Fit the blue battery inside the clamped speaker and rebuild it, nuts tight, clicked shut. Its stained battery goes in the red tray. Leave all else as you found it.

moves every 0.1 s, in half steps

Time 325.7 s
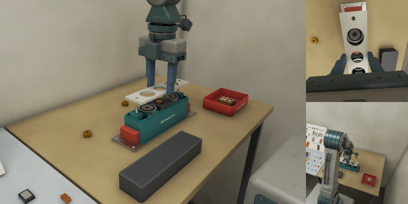C524 R506559400500600500579500438052e558437370

hold
hold
R500514500
R499530501
R499532501
R501524501
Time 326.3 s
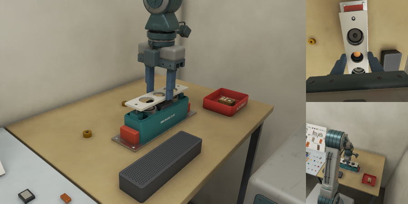C524 R506564400500600500579500438052e555439372

R503520500
R500518500
R500512500
hold
hold
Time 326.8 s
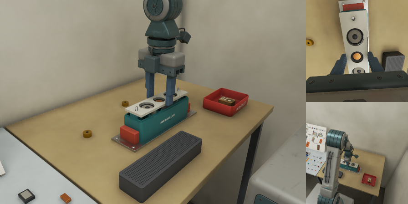C524 R506567400500600500579500438052e553440373

R500500500
hold
hold
hold
R500500500500500500516
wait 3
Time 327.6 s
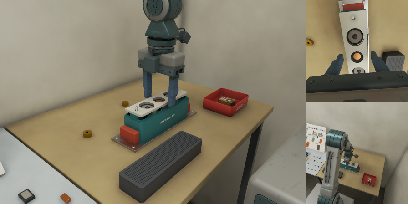C524 R506567400500600500579500438068e553440373

R500490500
R500468500
R494450497500490500497
R479446494500468500500
R460458487500444500494
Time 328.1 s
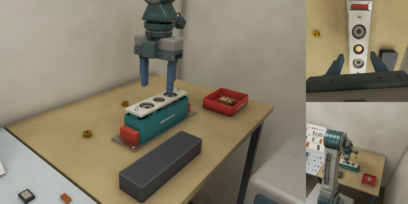C524 R503557399500600500587501451060e557437370

R450486481499420499500
R444510478499404499495
R440524480500400500500
R437526480500398500495
R435526475500398500500
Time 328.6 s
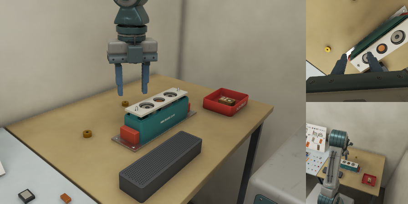C524 R487561393500600500593500538050e551442375

R435526475500398500495e466540539
R437526477499398501500
R437528480499398501495
R436528478501398501500
R438528478501400501495
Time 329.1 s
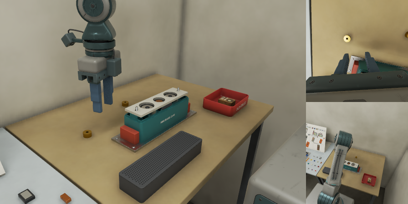C524 R470568387500600500523500597035e541454385

R444528478500404500500
R454530482500418500500
R470536488500452500500
R486534495500482500500
R496520499
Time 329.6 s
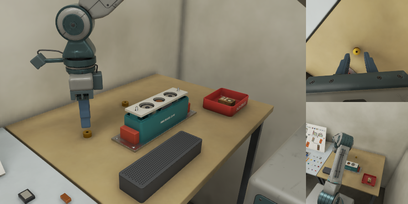C524 R461576383500600500474500597035e532466389

R499506499
hold
hold
R500520500
R501538499
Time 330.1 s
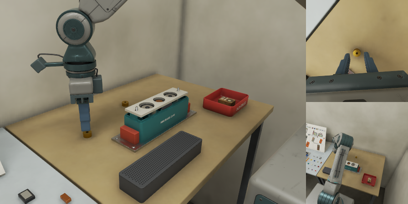C524 R461579383500600500475500597035e531467389

R501540499
R500528500501498501500
R501514499
hold
hold
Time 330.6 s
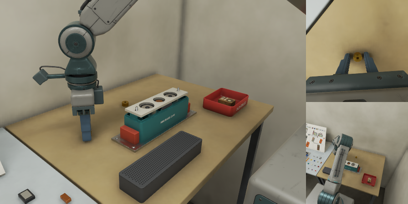C524 R462584383500600501474499597035e529470389

R499500501500500500477
hold
R500500500
hold
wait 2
R501476501
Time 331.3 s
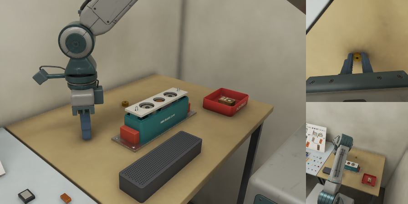C524 R461584383500600501474499597020e529470389

R504452501500498500500e523476505
R514438499500480500500
R525438499500458500500
R531448499499432499500
R534460499499412499500
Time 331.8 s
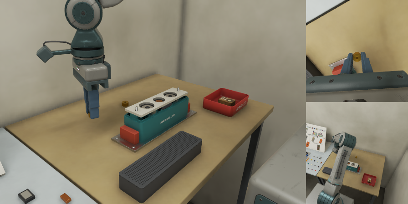C524 R466570383500600500447499585020e538462392

R535470500500404500500
R541474500500402500500
R542474498500402500500e546492532
R542474498500402500500e548494534
R542476498500402500500e548496531
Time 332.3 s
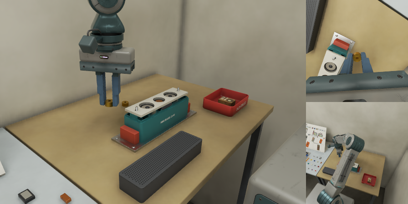C524 R478562383499600500400499502020e550459400

R544476500501402499500e548496528
R544474500500402500500e549498529
R542474498500402500500e549502529
R542476498500404500500e548504528
R540478499500412500500e545506525
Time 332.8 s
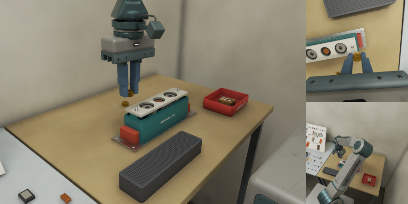C524 R489556383499600500436500423020e564458407

R530482500500432500500e535508521
R520488499500452500500
R510494498501474499500
hold
R500500500500500500500
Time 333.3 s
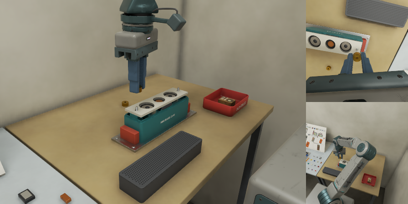C524 R493553383500600500462500407020e569459411

hold
R500504500
R499522501
R499540501
R499544501
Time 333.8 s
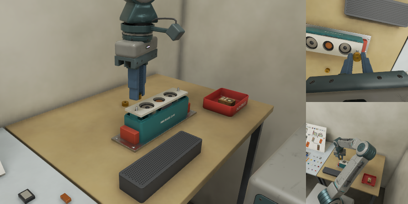C524 R493559383500600500462500407020e567461412

R500538500
R500530500
R500522500
R500512500
R500504500
hold
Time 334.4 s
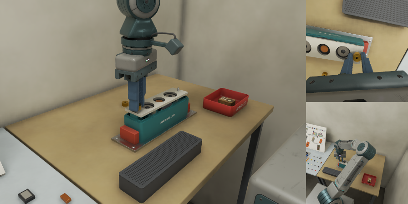C524 R493565383500600500462500407020e564464413

hold
R500504500500550500500
R500504500500600500500e490472472
R500504500500620500500
R500504500497622500500
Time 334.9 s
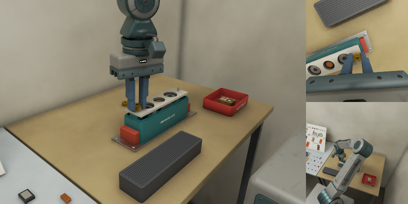C524 R493565383500600500418500443020e563459408

R500504500499622499500
R501504501499622499500
R501504501500624500500
R501504501500624500500
R501502501499622499500e484476458
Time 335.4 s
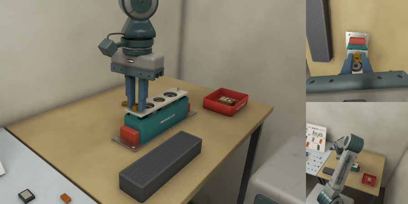C524 R493565383499600500413499549020e559449395

R503502500499622499500
R503502500499624499500
R503502500499622499500
R503502500499622499500e486486462
R503502500499622499500
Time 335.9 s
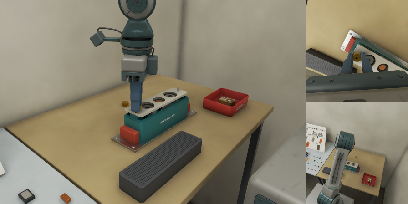C524 R493565383499600500517500598020e555444383

R503502500499622499500
R503502500499622499500
R503502500500622500500
R504502498500622500500
R504502498499622501500e486494471
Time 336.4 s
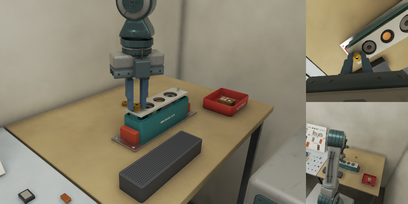C524 R493565383499600501596500527020e551441372

R503502500499622501500
R503502500497622500500
R503502500499622499500
R503502500500622500500
R503502500500622500500
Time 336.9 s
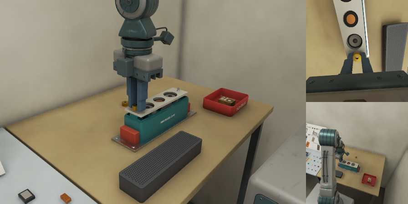C524 R493565383499600500566501425020e547440364

R503502500500622500500e486502471
R503502500500622500500
R503502500500622500500
R503502500500614500500e475506444
R501502501500572500500
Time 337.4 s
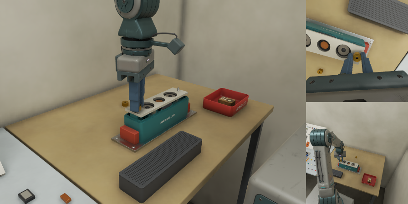C524 R493565383499600500467500406020e543441354

hold
R503502503500504500500
hold
R500500500
hold
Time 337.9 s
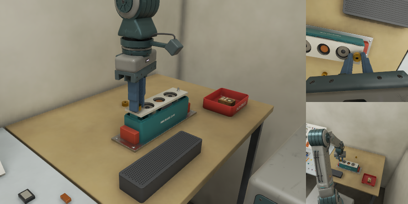C524 R493565383499600500462500407020e542441351

hold
hold
R500500500500500500512
hold
R500500500500496500500
R501500501500460500500e499500499
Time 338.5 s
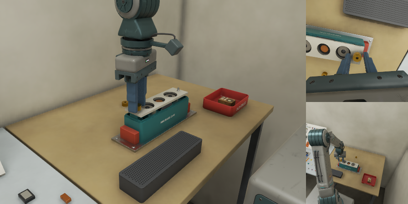C524 R493565383499600500463500407032e542441351

R503500503501412499500
R501502501501386499500
R500502500500380500500
R500500500499378499500
R500500500499378499500
